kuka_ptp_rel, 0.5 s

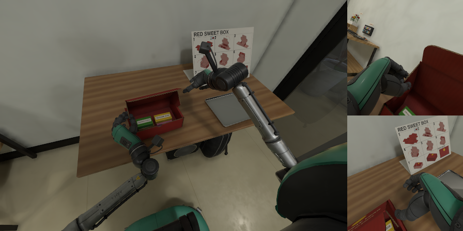R joints 17 36 -3 124 22 -78 84, 550 -260 889, 42 49 -76, 67 -73 -9, 62, tips 15 8 125, 21 85 126, 4 85 126, -13 85 122, -27 87 110. L joints 28 14 -69 95 -72 -86 153, 515 4 824, 94 -24 -23, -32 -85 -42, 0, tips 16 -39 124, 21 -57 126, 4 -50 124, -13 -56 121, -28 -50 110. Torso joints 203. Base. Head -20 41. Camera 153 -28 1245, 58 -25 -77, -33 -94 6

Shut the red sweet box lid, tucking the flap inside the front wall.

R: PTP_REL {A1 22.30, A2 -0.62, A3 -6.13, A4 -16.82, A5 20.04, A6 -13.53, A7 -14.41}
R: GRIP(62.5)
R: SET_little({little_x -0.3, little_y -1.4, little_z 0.3})
L: SET_middle({middle_x -0.1, middle_y -1.1, middle_z 1.4})
